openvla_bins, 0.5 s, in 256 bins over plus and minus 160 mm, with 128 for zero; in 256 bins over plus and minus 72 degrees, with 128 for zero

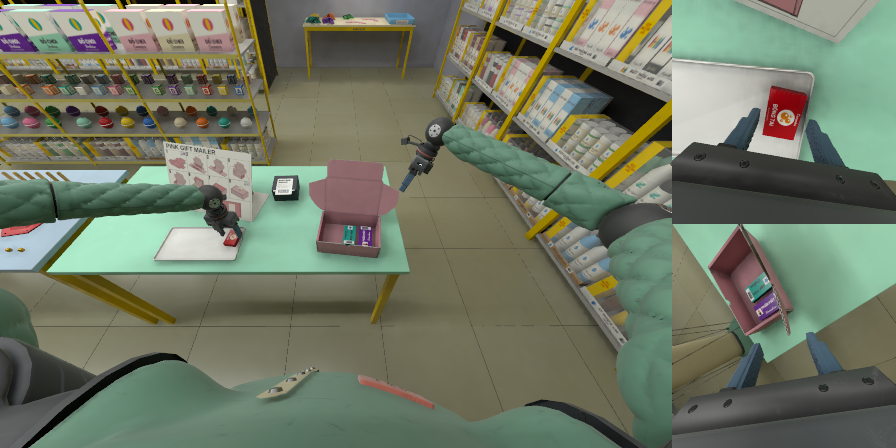R 257 -146 843, -37 72 59, 39 -46 80, 61. L -440 42 937, 0 64 77, 99 10 -9, 65. Base. Head 6 50. Camera 792, 0 -64 -77

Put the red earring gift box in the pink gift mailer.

128 128 128 128 128 128 141 128 134 135 128 128 128 136 128 128 128 128 128
